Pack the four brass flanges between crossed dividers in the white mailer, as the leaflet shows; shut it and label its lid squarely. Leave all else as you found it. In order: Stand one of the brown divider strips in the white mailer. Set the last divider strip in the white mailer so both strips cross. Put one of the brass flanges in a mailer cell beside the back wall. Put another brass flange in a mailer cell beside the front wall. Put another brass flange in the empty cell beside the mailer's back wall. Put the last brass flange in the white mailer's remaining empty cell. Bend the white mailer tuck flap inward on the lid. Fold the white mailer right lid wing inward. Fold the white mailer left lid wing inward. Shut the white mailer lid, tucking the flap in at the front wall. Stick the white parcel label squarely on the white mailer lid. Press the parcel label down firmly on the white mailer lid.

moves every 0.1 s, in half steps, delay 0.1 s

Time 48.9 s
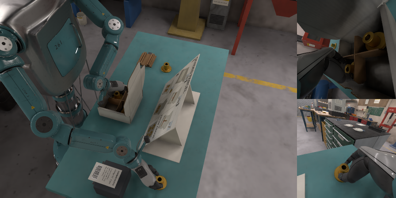C551 R503756349547587516531500405018t515523624i515569625m506543574e404693378 L454755463486594531409500458018t515475624i515429625m506455563e454686504

Rt500504500
Rt500503500i500496499 Lt500503500i500501500m500501505
Rt500508498i501489498m500500498 Li500501500m500502507
Rt501513496i502483496m500500497 Li500500501m500502508
Rt501515496i502484496m500500497 Li500499500m500500506
R500494500t501515496i502484496m500500497 L500496500m500499504
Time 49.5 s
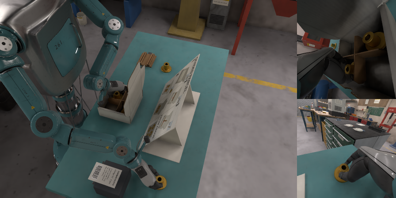C551 R503756349547587516531500405014t515526624i515567625m507543572e404693378 L454755463486594531409500458021t515479624i515428626m506457570e454686504

R500464500m500500497 L500480500m500500502
R500432500m500500497 L500458500m500500502e518470497
R500414500500500498500m500500497 L500430500e532436493
R496414504 L504414506t500503500i500497500e538418495
R483430517m500500497 L525440535494500498500t500505500i500495500e547448540
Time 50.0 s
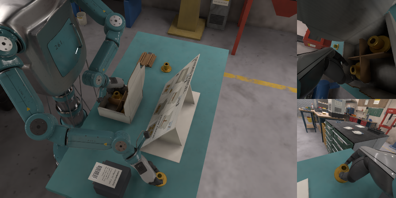C551 R503742350547587515531500405014t515526624i515567625m507543567e400689372 L454744462486594530409500458022t515479624i515428625m507457574e460674503

R467452539500498500500e461488469 L550476568486502496500e555474584
R446476562e447498472 L561496584482504493500e555478608
R431490578500496500500t502515496m500501498e439506478 L563500586480504491500e544474611
R423498582e439508482 L565502580480504491500e534474613
R423500582502496500500e446508486 L568502576482504493500e524476613
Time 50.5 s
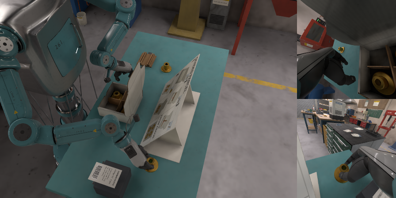C551 R490734363547587516532499405014t515526624i515567625m507544564e386689365 L468739480492598517408499461029t515483624i515423625m506457574e472667529

R423500584e452506490 L574504572482504493500e515476609
R423500584e458506495 L578508567482504493500e505478604
R423500584500496502500 L582510561480504491500e495484598
R423502582 L584512557480504491500e489486592
R425502584502496500500 L586512555480504491500e485486582
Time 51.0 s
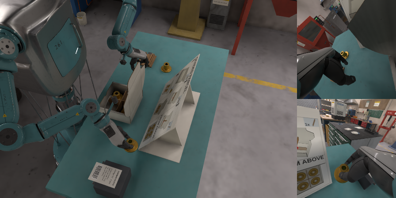C551 R470733385547587517535499406014t515526624i515567625m507544564e375691364 L488741497499600500407499464029t515483624i515423625m506457574e473662556

R425502584502496500500 L588512555480504491500
R429500584 L588514555480504491500
R437500584500498500500 L588514555480504493500
R457502587500496500500 L588514555480504493500
R481502589e530550549 L582512551482504491500e481500537
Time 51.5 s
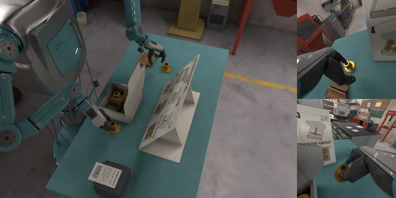C551 R452734407547586518537500407014t515526624i515567625m507544564e371699370 L512744511505598482405499468029t515483624i515423625m506457574e467661574

R509500592500496502500e554552562 L551508534488502494500
R531500593e568550574 L520502513
R547502594500498500500e573544582
R555500596502496500500e575534586
R559500596502496500500e573524586
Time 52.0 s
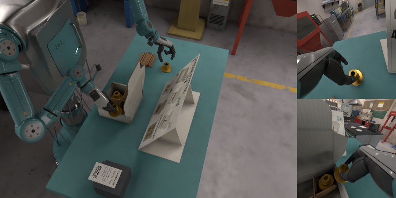C551 R458734431546587519540500408014t515526624i515567625m507544564e388711389 L521745516508597475405500470029t515483624i515423625m506457574e466661577

R559500596500496500500e569514586
R559498596e565504588
R553498588e557498582
R532498555502498500500
R511498518
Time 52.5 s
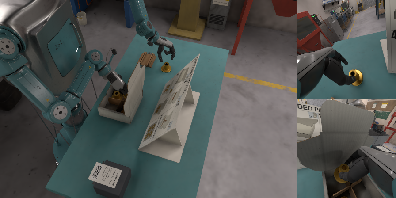C551 R473735456545587521542500409014t515526624i515567625m507544564e403712410 L521746516508597475405500469029t515483624i515423625m506457574e466661576

R500498500
R498498498500500498500
L500500500
hold
R500508498 L500512500
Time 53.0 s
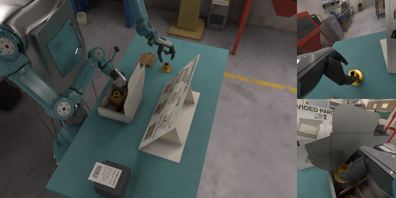C551 R473735457545587521542500409014t515526624i515567625m507544564e403712410 L521745516508597475405500469029t515483624i515423625m506457574e466661576

R502526496 L498536500
R504544498 L498548500
R502558500 L500544502
R500560500e486508498 L500530502
R498558500e488506498
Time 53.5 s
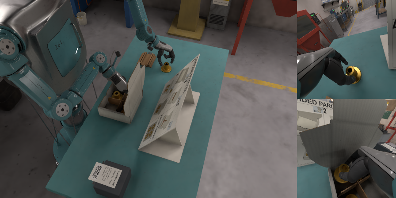C551 R474743456545587521542500409014t515526624i515567625m507544564e400714410 L521754516508597475405500469029t515483624i515423625m506457574e466666574

R498546500 L500504500
R498534500
R500520500
hold
hold
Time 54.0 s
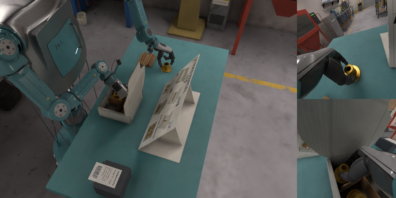C551 R474755456545587521542500409014t515526624i515567625m507544564e398715411 L521756516508597475405500469029t515483624i515423625m506457574e466667573

R500502500t502511498i502488497m500501499 Lt500496500i500502500
Rt501504499i501496499m500500499 Lt500494500i500505500
Rt500499500i500501500m500499500 Lt500494500
Rt500499500i500501500m500499501 Lt500495500i500504500
R500500500t500498500i500502500 Lt500496500i500504500
Rt500498500i500502500 Lt500496500i500504500
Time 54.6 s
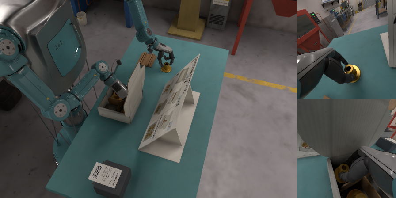C551 R474755456545587521542500409017t515524624i515569626m507544564e398715411 L521756516508597475405500469019t515477624i515428625m506457574e466667573

Rt500497500i500503500 Lt500496500i500504500
Rt500498500 Lt500501500i500504500
Ri500502500m500500504 Lt500499500i499500500
Rm500500506 Lt501494499i501505499m500500499
Rm500500506 Lt501487497i501510497m500500497
Rm500500506 Lt501483496i502515496
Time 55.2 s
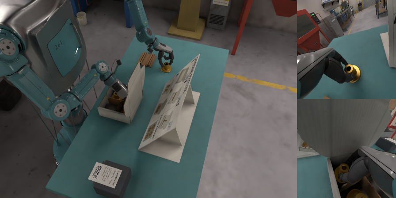C551 R474755456545587521542500409021t515522624i515572626m507544567e398715411 L521756516508597475405500469017t515476625i515431625m507457574e466667574

R500496500m500500505 L500494500m500500497
R500480500m500500502 L500466500i502514496m500500497
R500456500m499500502 L500436500i502515496m500500497e501462516
R500428500 L502418500t502485496m500500497e499450522
R496416496500496500500t500497500i500502500 L498418498m500500497e497456520
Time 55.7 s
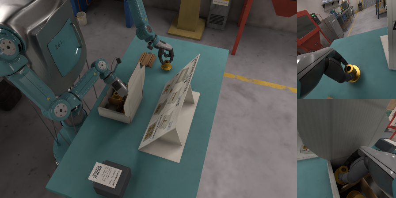C551 R474748456545587521542500409021t515522624i515573626m506543573e400714410 L521747516508597475405500469014t515474624i515432625m507457569e466661577

R479436475494486496500t500495500i500505500 L484430489e495466518
R458466453490476494500 L467446481500498500500m500500497e498476510
R446480440488470492500 L441470464e504492494
R444482438488468490500 L422488451500498500500e509508482
R450486438488468490500 L412498447500496500500m500499498e515512468
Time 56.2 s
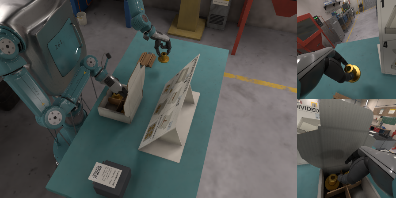C551 R465736446546586524558491419028t514517624i515577626m506543574e392710390 L512734511509597475405501468014t515473624i515432625m507457565e466657578

R458486437488468492500 L410498445
R466488433488468492500e441436402 L410498445500496502500
R474490429488468490500e441424406 L410500445500496502500
R484494425488468490500e437418418 L412500441
R492496424488470492500e438414430 L416500439500496500500
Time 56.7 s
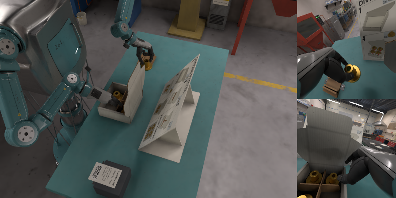C551 R456732431546584527576479438028t514517624i515578626m506543574e379697369 L490734498509597476406500465015t515473624i515432625m507456563e470661568

R501496422488470492500e444414442 L422498433
R507498420488468490500e449418454 L428500428500496500500
R509500418488468490500 L435500420
R509500422490470492500 L439500416500496502500
R504500450494480494500 L443500412e484530391
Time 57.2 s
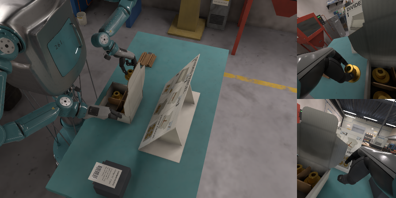C551 R457732408545584531588465468028t515517624i515578626m506543574e363673354 L469734477510596476408500462015t515473624i515432625m507456563e472672538

L445500412500498500500e476524391
L445500412500498500500e467524395
L445500412500496500500
L445500410e447538410
L449498416498498500500
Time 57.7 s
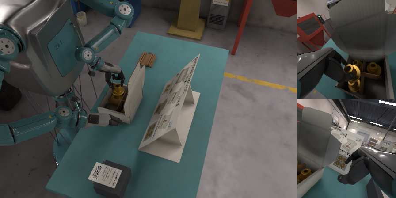C551 R457732404545583532589463474028t515517624i515578626m506543574e362671354 L455734456511597477409500459015t515473624i515432625m507456563e465678516

L466498449498498500500
L489498482
hold
hold
hold
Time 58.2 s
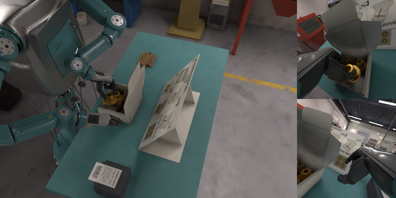C551 R457732404545583532589463473028t515517624i515578626m506543574e362671354 L448734444511597476409500457015t515473624i515432625m507456563e458682505

L500516502e492516506
L500536504e484534513
L500552504e475550517
L500560502e469556519
L500560500e467552517
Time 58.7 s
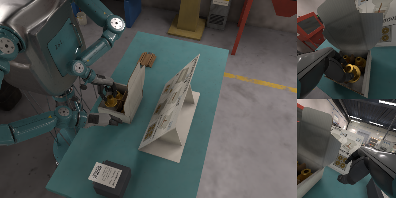C551 R457732404545583532589463473028t515517624i515578626m506543574e362671354 L448743445511597476409500458015t515473624i515432625m507456563e453692509

L500552500e471542515
L498540500e478532511
L500530502500500500500t501488497i502511497e484522507
L500516500t500496499i500504499
Lt500501500i500499500
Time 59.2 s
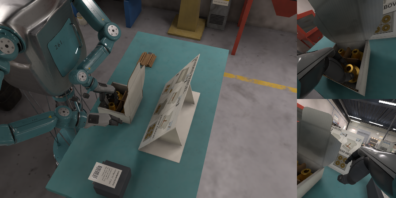C551 R457732404545583532589463473028t515517624i515578626m506543574e362671354 L448755445511597477409500458015t515474624i515432625m507456563e447699511

Lt500501500i500499500
Lt500502500i500498500
Lt500502500i500498500
Lt500503500i500498500
hold
L500496500t500502500m500501504
L500478500m500501507e498504504
L500456500m500502507e496508508
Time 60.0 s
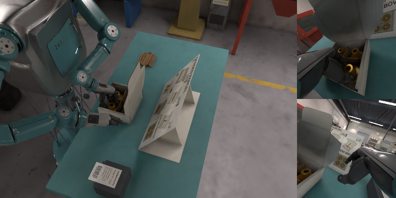C551 R457732404545583532589463473028t515517624i515578626m506543574e362671354 L448754445511597477409500458021t515478624i515428625m507456565e447699511

L500434500m500500506e520478495
L500420500m499499504e557418470
L500440500m500500502e551416468
Lm500500502e523458485
L498496500m500500502
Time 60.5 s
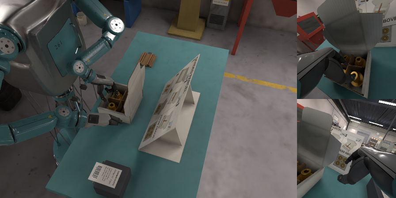C551 R457732404545583532589463473028t515517624i515578626m506543574e362671354 L448739445511596476409500458021t515478624i515428625m506457573e455687507

hold
hold
R500496498 L502498500
R500484500e482508509 L500484500e498488502
R500470502e465512519 L500468500e494472504
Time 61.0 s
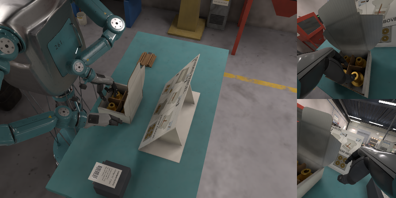C551 R457731404545583532589463473028t515517624i515578626m506543574e360672354 L448738445511597477409500458021t515478624i515428625m506457574e455686507

R498462500e461510525 L498462500e492464504
R500466500e463514529 L500468502e492468504
R502480500e467530531 L500482500e496482504
R502494498e475530525 Le498496502
Re490518512 L500500500
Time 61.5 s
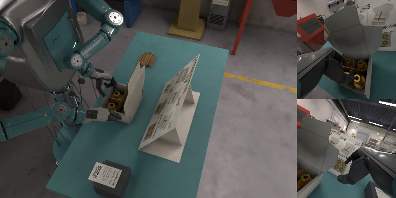C551 R457724404544583533589463473028t515517624i515578626m506543574e351677361 L448731445511597477409500458021t515478624i515428625m506457574e454680508

hold
hold
hold
R506480504508490506500 L498514494486506514500t500504500i500497500e501522534
R510462504516478513500 L498530490473512529500t500505500i500495500e506536564
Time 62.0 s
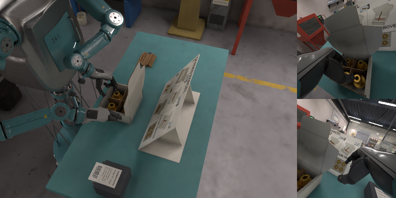C551 R457722404542583535590465475029t515517624i515578626m506543574e352675360 L448731444507596473409495459022t515479624i515427625m506457574e454682511

R514454504518474515500 L502536490469514535500e512530574
R514456502518476515500 L502534490467512533500e512522570
R510460500518480513500 L500528490469512529500
R508464500516482511500e526456487 L500524492473510525500
R508466502514484510500e522466491 L502522496475510521500
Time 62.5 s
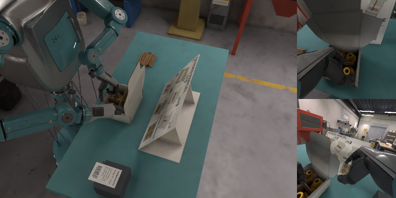C551 R460713406525581553597478489029t515517624i515578626m506543574e361660353 L447739441480585451411463474029t514483624i515423625m506457574e456687525

R510466502514482510500 L510518506473510519500
R512464502516480513500 L519514519467508515500
R514458506518478513500 L529506529462508511500
R514454510520476513500 L535496539456508503500
R516456513522474515500 L539484545452506492500e482498611
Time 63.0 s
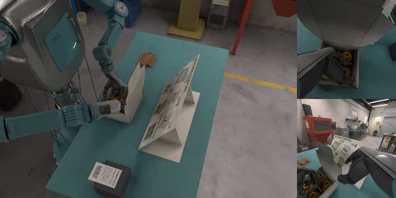C551 R462701407504573568599490506029t515517624i515578626m506543574e369656352 L452741445464561429415447497029t515483624i515423625m506457574e455690550

R520464515522474515500 L538472547455504483500
R527476517520474515500 L537460543457502475500
R533490523520474515500 L531450539461498469500
R533498525518478513500 L529446539463492465500
R519500517510488506500 L529444539467486465500
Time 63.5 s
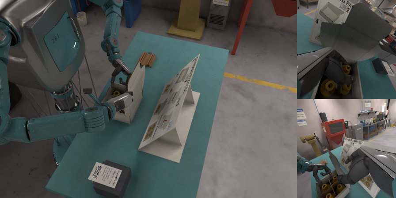C551 R468695412480560577596499526029t515517624i515578626m506543574e382662356 L461731455474540412406468513029t515483624i515423625m506457574e448691569

L529442541469480465500
L527438541471476463500e393546529
L525450539477476467500e394544513
L517476523e432528502
L508494506
